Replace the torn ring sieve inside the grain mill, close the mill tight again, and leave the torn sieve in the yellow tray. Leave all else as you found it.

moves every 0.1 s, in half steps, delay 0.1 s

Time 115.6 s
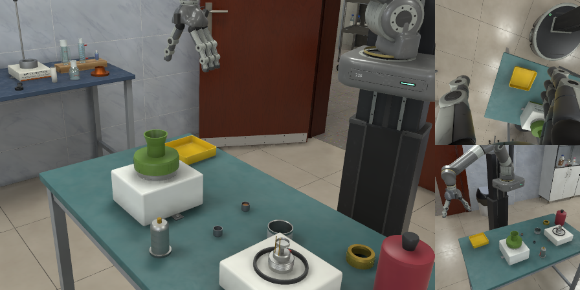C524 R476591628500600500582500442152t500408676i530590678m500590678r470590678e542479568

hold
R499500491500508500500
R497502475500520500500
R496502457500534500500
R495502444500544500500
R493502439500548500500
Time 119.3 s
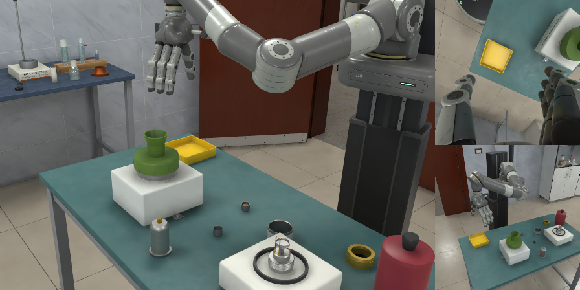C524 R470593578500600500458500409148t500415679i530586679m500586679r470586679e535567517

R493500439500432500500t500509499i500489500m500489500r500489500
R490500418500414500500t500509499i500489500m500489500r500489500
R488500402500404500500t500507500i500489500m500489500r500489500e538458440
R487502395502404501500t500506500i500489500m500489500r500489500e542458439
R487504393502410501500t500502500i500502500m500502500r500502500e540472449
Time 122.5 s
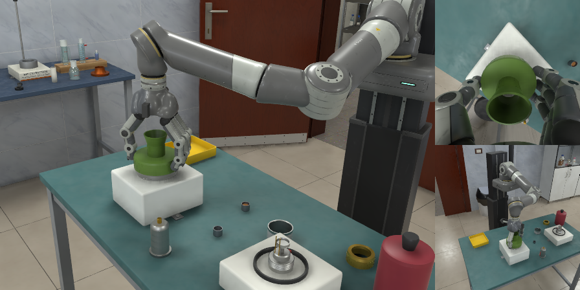C524 R463625514500600499598500482106t500437677i530559678m500566678r470559678e558574494

R496498500502436501500
R496498498502416501500
R496498498500404500500e497470490
R496498498500398500500
R498498499502396501500e500468489
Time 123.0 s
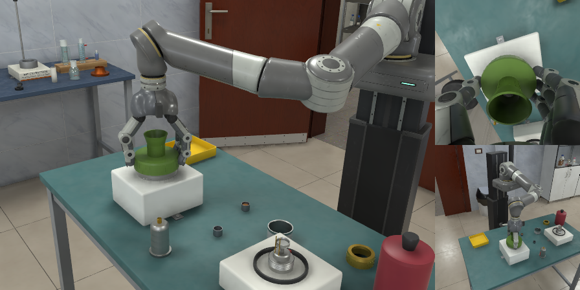C524 R463625514500600499590501543106t500437677i530559678m500566678r470559678e558570492

R498498499502398501500
R498498499500398500500e501470492
R498498499500396500500
R499498497502398501500
R499498497502398501500e501464492
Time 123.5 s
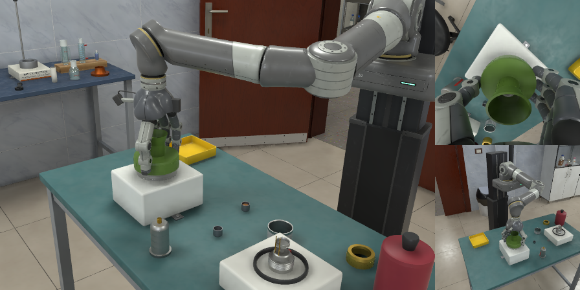C524 R463625514500600499514501599106t500436677i530558678m500566678r470558678e558560489

R499498497500398500500e500470496
R501498498500398500500
R501498498501398503500e500462494
R501498498501398503500e500464496
R501498498502396501500e501466498
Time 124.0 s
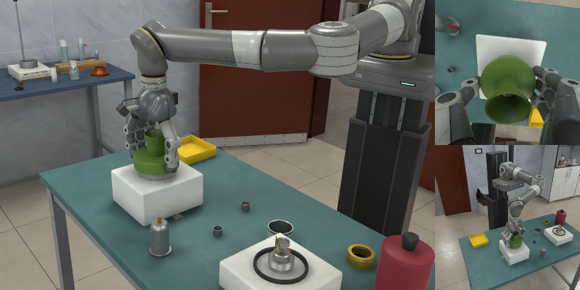C524 R463624514500600499426500567106t500436677i530558678m500565678r470558678e558550488

R502498501502396501500
R502498501499398502500
R502498501499400502500e499464502
R501498503502400501500
R501496503501400503500e496464505
